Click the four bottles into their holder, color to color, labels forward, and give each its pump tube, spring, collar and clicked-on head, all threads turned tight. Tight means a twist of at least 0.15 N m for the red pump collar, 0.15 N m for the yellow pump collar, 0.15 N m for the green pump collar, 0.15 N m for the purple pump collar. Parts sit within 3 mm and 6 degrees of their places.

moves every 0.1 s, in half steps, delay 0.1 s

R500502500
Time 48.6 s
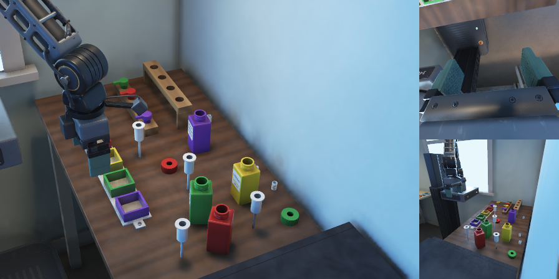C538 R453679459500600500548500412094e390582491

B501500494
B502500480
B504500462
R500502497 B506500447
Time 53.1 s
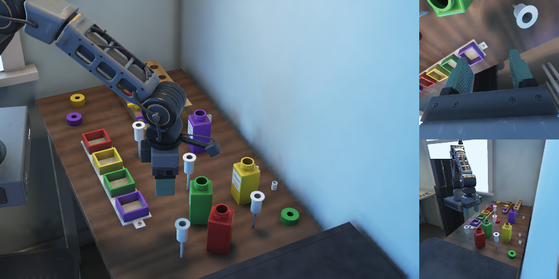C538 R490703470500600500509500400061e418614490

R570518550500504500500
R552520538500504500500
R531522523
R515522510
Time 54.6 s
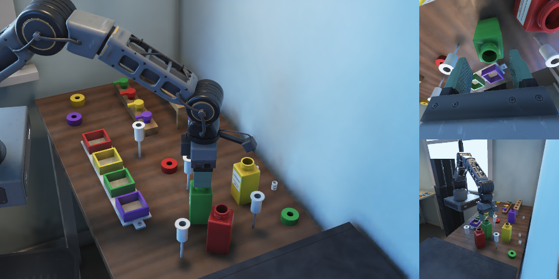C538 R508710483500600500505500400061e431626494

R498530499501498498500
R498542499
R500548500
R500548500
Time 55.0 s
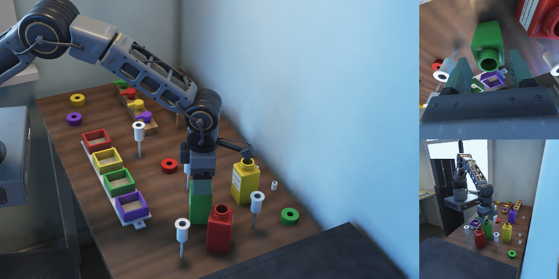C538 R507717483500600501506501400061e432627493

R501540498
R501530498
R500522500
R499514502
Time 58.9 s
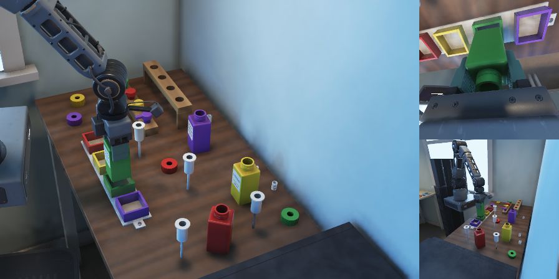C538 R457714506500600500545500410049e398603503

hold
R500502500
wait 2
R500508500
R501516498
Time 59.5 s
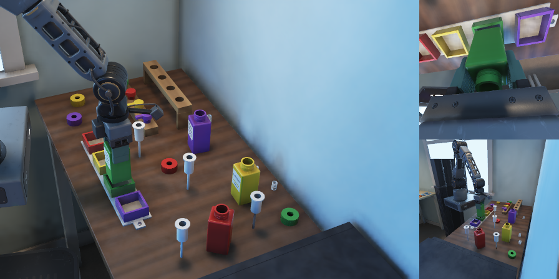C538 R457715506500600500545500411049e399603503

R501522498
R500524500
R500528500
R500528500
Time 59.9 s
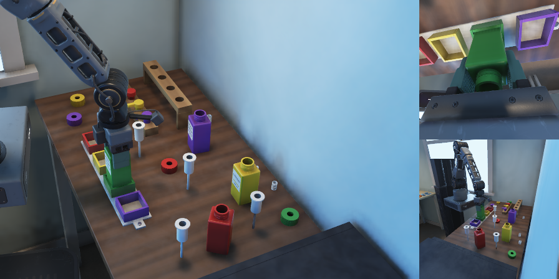C538 R457720506500600500545500411049e402604503

R500528500
R500526500
R500522500
R502524501
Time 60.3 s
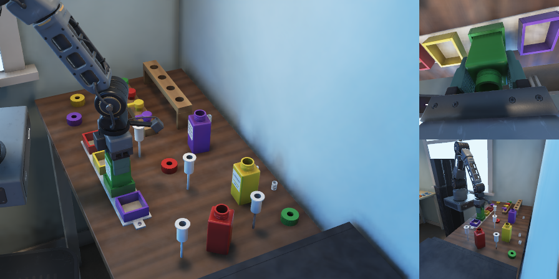C538 R457724505500600500545500411049e406606503

R502526501
R502528501
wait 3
R502520501
R502514501
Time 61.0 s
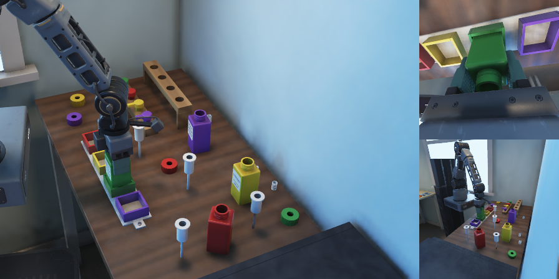C538 R457724505500600500545500411049e407606503

R502506501
R502500501
R500498500
hold
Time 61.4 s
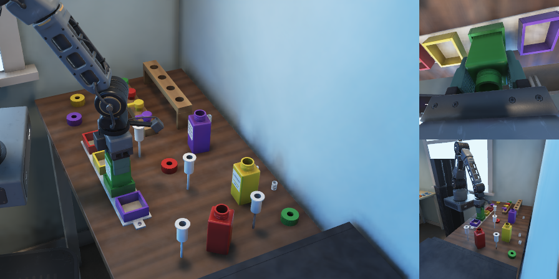C538 R457724505500600500545500411049e406606503

hold
R500502500
hold
hold
hold
R500502500500500500521
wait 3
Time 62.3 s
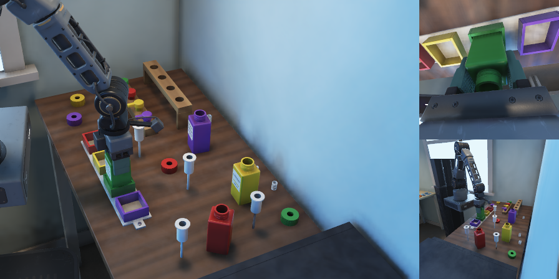C538 R457724505500600501545500411054e406606503

hold
hold
hold
hold
R500486500
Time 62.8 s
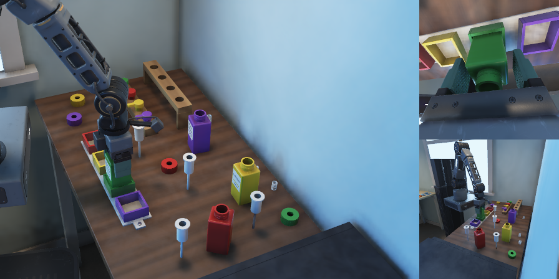C538 R457724505500600500545500411070e406606503

R500468500
R500458500
R504452501
R521442499
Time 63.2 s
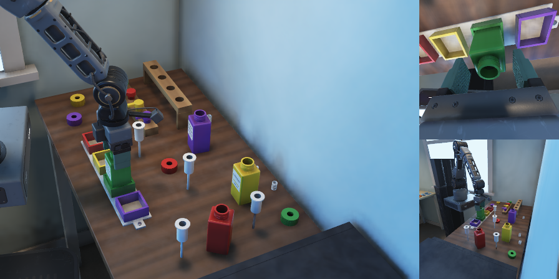C538 R457716505500600501545500411070e401604503

R542436496
R570450494
R593470491
R606488492
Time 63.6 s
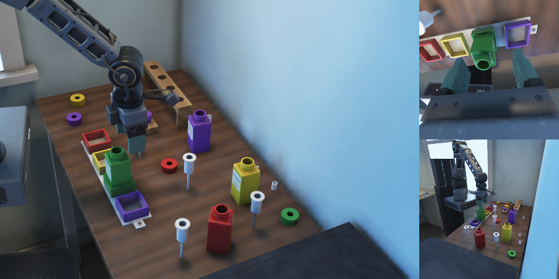C538 R472703504500600501545500411070e402604503

R607500490498502499500
R606508492
R609512491500502500500
R609514491
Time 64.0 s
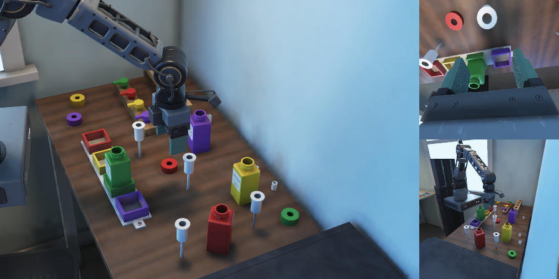C538 R493703503500600500544500410070e415611502

R609512491
R606512492500502497500
R601514491
R584516492
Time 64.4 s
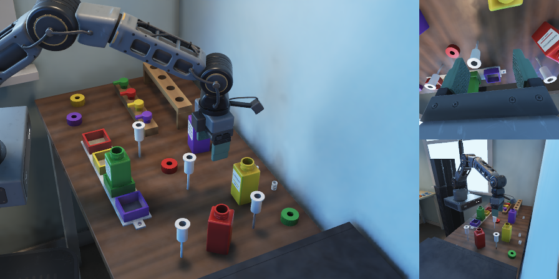C538 R516705501500600500543500410070e433627502

R564518496
R538520498
R521524499500502500500
R507516501
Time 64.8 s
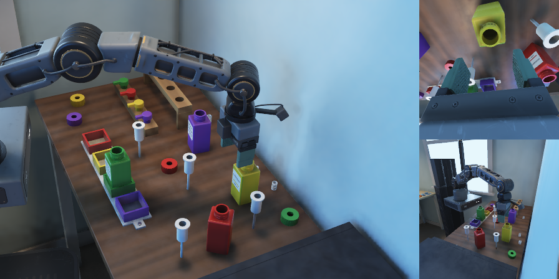C538 R528709500500600500543500410070e444645501

hold
R500502500
hold
B501500500
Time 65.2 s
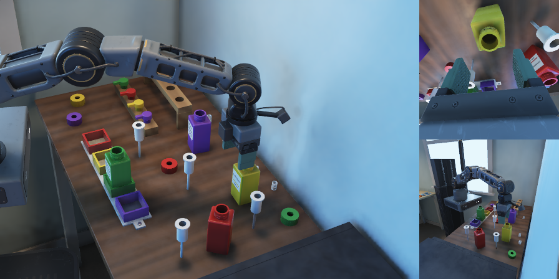C538 R529710500500600500542500409070e445647501

B508500500
B516500500
B519500500
B512500499
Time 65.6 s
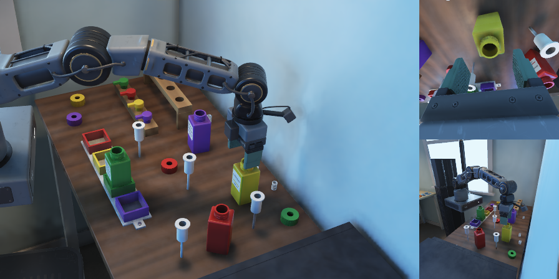C538 R533710502500600500542500409070e448647502

hold
hold
hold
hold
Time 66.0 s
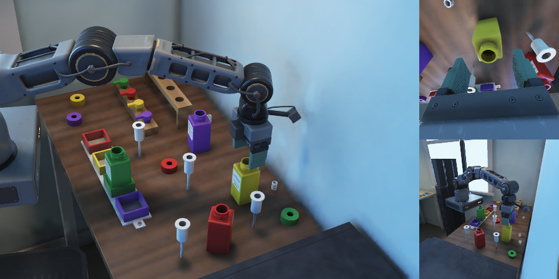C538 R535710501500600500542500409070e451647502

hold
R497514500
R497530500500502500500
R499542502
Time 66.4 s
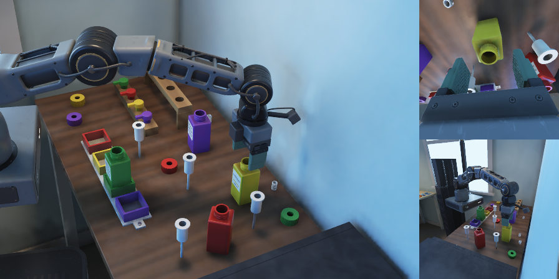C538 R535712502500600500542500409070e451647502

R500550500
R500548500
R500540500
R500532500
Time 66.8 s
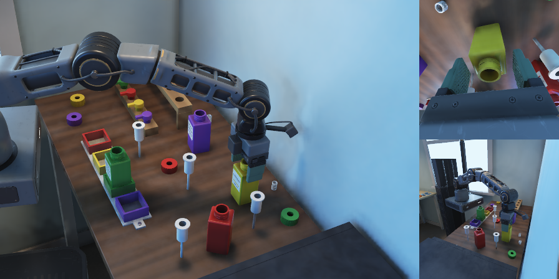C538 R535722502500600500541500409070e452650502

R500524500
R501512498
hold
hold
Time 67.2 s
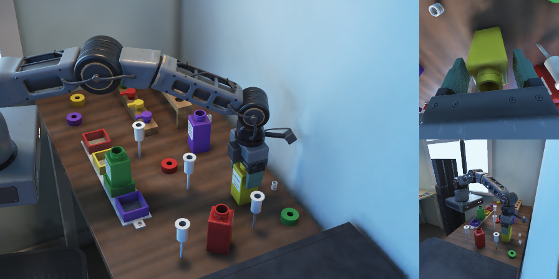C538 R535726502500600500541500409070e453653502

R500502500500500500467
hold
hold
hold
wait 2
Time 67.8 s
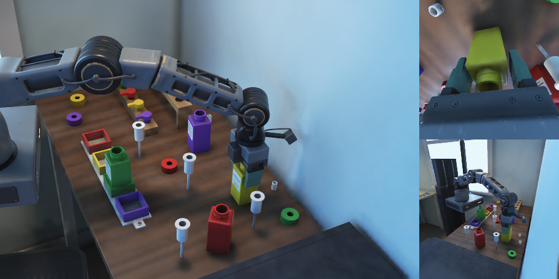C538 R535726502500600500541500409055e453653502

hold
hold
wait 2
R500484500
R497464500
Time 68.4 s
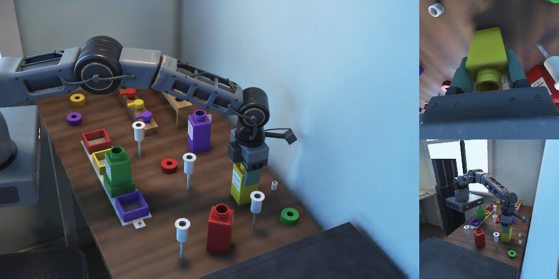C538 R535726502500600500541500409049e453653502

R497438500
R496418502
R479408506500498500500
R459410512
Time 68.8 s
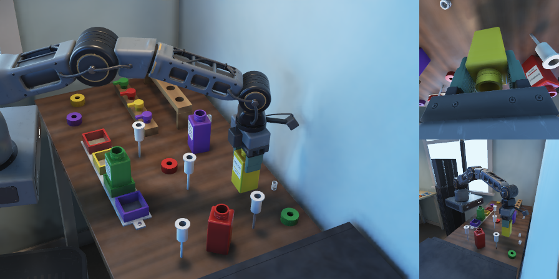C538 R534713502500600500541500409049e451647502

R433426518
R417444522
R405460527
R399472531
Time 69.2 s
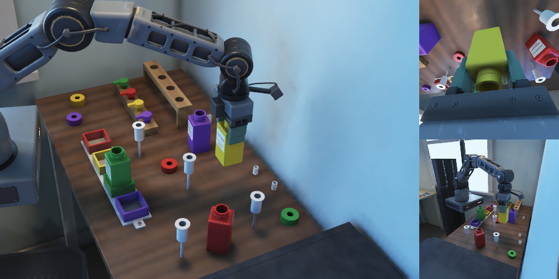C538 R521696505501600500542500409049e438626504

R398484529500498503500
R396490528
R398492529
R395494530
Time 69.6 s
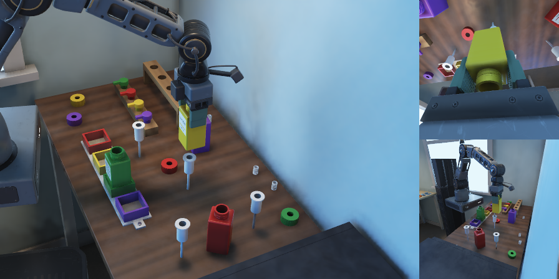C538 R499690512500600500543500410049e419610506

R395496530500498500500
R398498529
R399504531
R398512529
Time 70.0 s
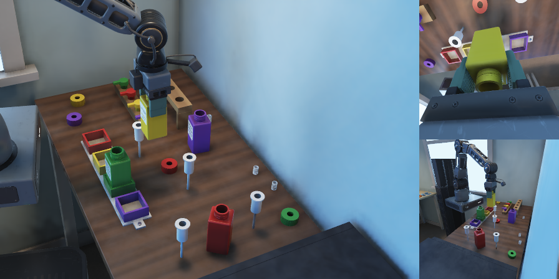C538 R476689518501600500544499410049e400601507

R400526529
R407542527502498501500
R430566522
R452584514
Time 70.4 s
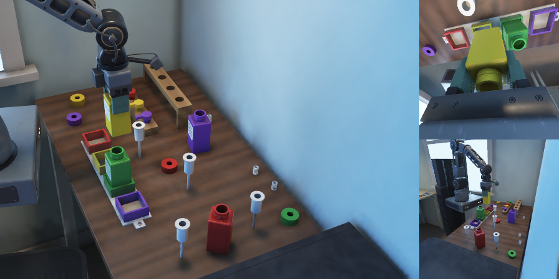C538 R454694524501600500544500410049e384598505

R475580508
R492566504
R500546500
R501530498
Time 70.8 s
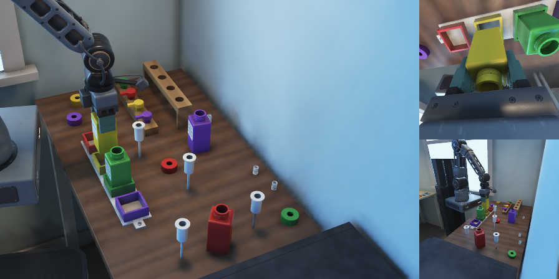C538 R447710526500600500544500410049e391599507

R500516500
hold
R500502500
hold
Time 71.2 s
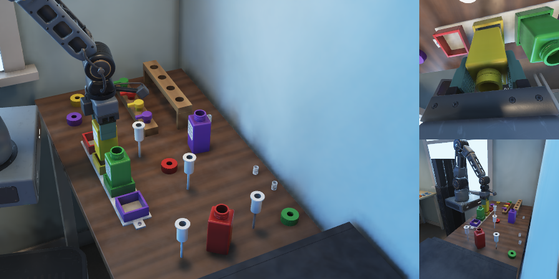C538 R447714526500600500544500410049e394600509

hold
R501508498500498500500
R501514498
R501516498
R501516498
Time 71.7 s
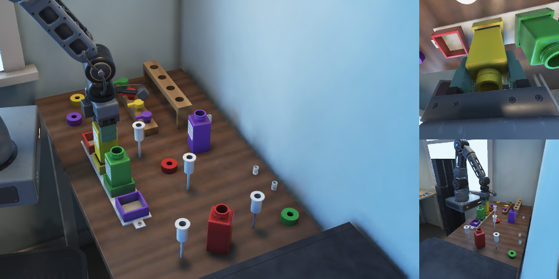C538 R447716526500600500545500411049e396600509

R501520498
R500522500
R500524500
R500524500
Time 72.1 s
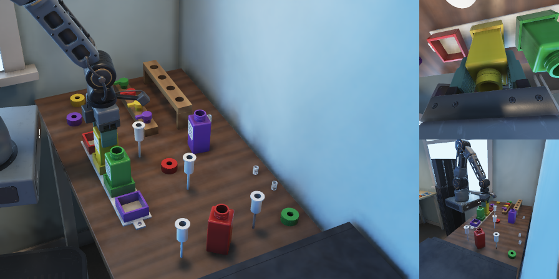C538 R447720526500600500545500411049e399601510

R500524500
R500524500
R500522500
R502522501
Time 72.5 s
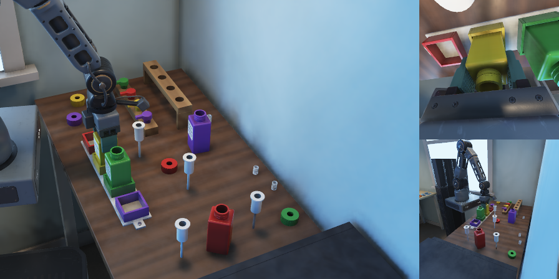C538 R447723525500600500545500411049e403603511

R502526501
hold
R502528501
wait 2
R502520501
R502512501
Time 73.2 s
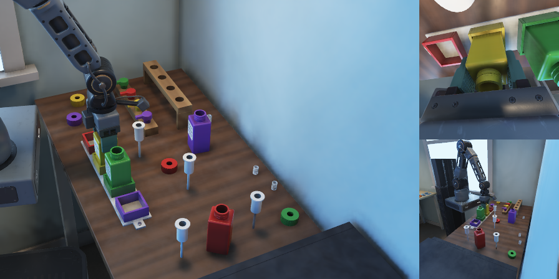C538 R447723525500600500545500411049e403603511

R500506500
R500500500
R500498500
hold
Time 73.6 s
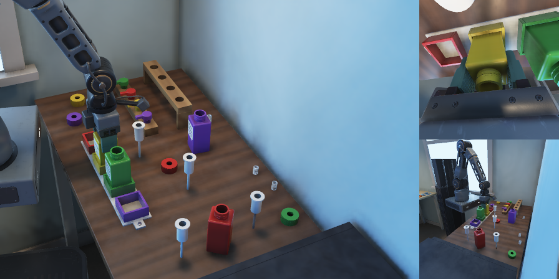C538 R447723525500600500545500411049e403603511

hold
R500502500
hold
hold
hold
R500502500500500500521
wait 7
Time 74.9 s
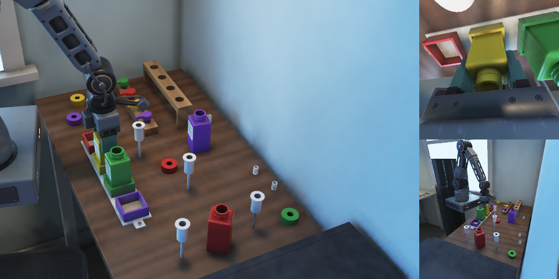C538 R447723525500600500545500411051e403603511

hold
hold
hold
hold
R500484500
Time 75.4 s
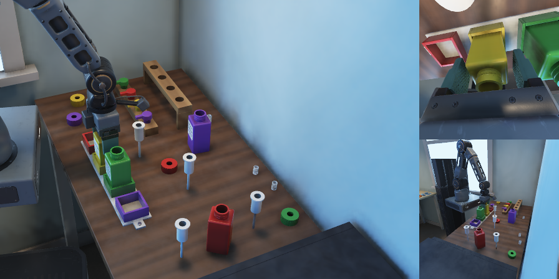C538 R447723525500600500545500411070e403603511

R500466500
R500458500
R506454502
R529454511500502500500
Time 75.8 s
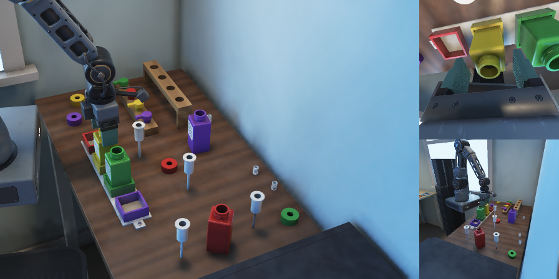C538 R447715526500600500545500411070e397601509

R557456522500504500500
R581474531500506500500
R594488537500506500500
R600498539500506500500
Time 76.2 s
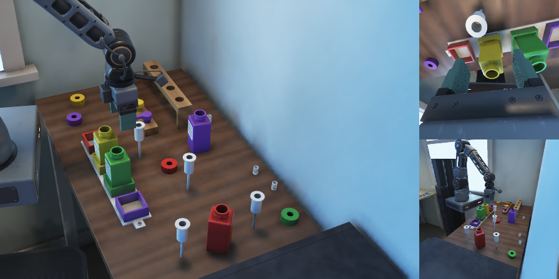C538 R461707531500600500542500409070e398601510

R602500540500506500500
R600502539500506500500
R599502538500508500500
R600500539501506498500
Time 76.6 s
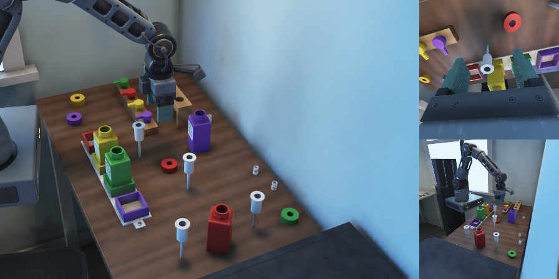C538 R483707540499600500538500407070e415608516

R596502538501506498500
R578506531
R559510523501504498500
R537516512
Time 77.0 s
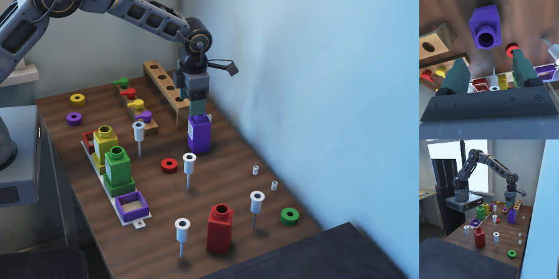C538 R502707548499600500534500406070e429620521

R519520505
R507514504498500499500
hold
hold
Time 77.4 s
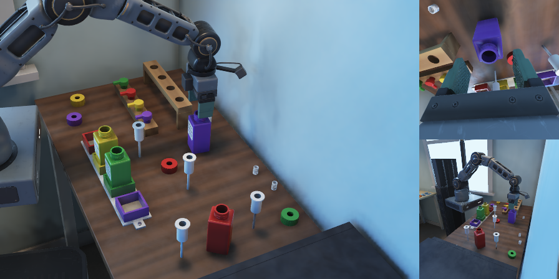C538 R506710549500600500533500406070e433624523

hold
R498516499
R498530499
R498542499
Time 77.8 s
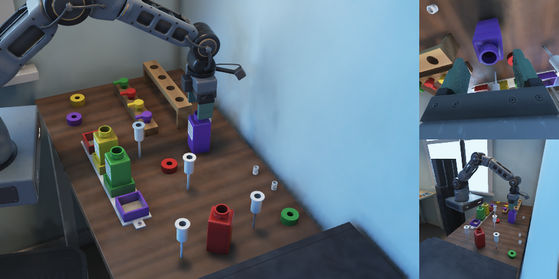C538 R506712549500600500533500406070e434625523

R500548500
R500546500
R500540500
R500530500
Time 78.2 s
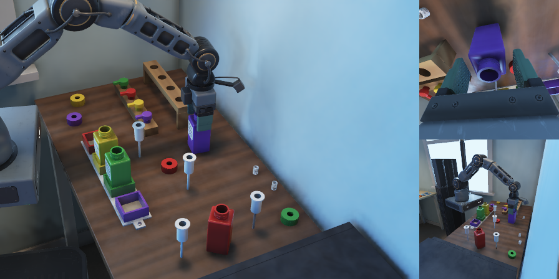C538 R505722549500600500533500406070e436628524

R501522498
R500512500
R500506500
hold
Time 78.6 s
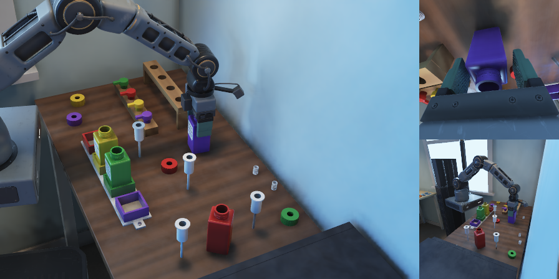C538 R506725549500600500533500406070e438630525

R500502500500500500467
hold
hold
hold
hold
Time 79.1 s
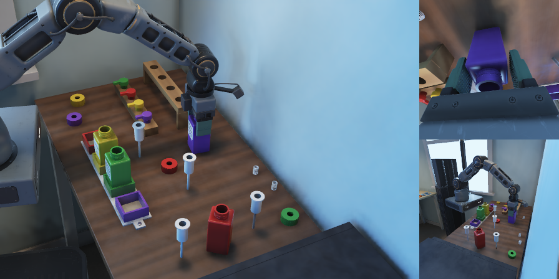C538 R505725549500600500533500406056e438630525

hold
hold
hold
R500484500
R498462499
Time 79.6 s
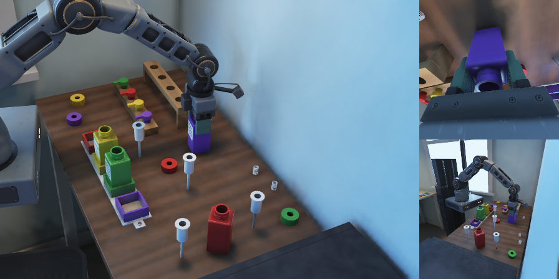C538 R505725549500600500533500406049e438630525

R495436493
R492420485500498500500
R480416465500496500500
R467420446500496500500
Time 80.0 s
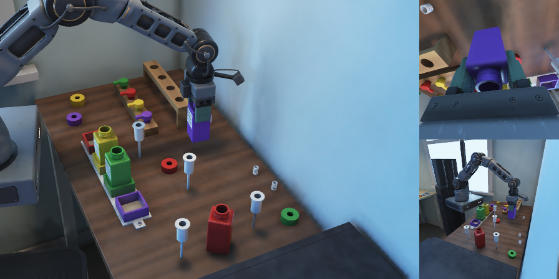C538 R505712547501600500534500406049e433624522

R455434429502496501500
R448450418500496503500
R445464413499496502500
R446474411499496502500
